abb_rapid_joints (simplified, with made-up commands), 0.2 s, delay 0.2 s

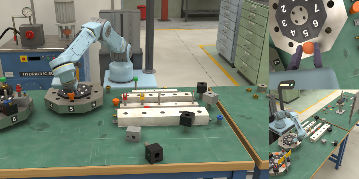R joints 16 53 -10 59 -46 128 -61, 574 -210 112, -56 10 -82, 17 99 1, 32. Torso joints 480. Base. Camera 1800 0 655, -92 4 -40, 5 100 0
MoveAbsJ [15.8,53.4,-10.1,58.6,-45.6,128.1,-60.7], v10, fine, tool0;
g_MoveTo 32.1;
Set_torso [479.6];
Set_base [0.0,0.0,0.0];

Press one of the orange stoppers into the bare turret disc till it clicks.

MoveAbsJ [15.8,54.0,-9.9,59.1,-44.4,126.3,-59.4], v30, fine, tool0;
g_MoveTo 21.0;
Set_base [0.0,0.1,0.0];
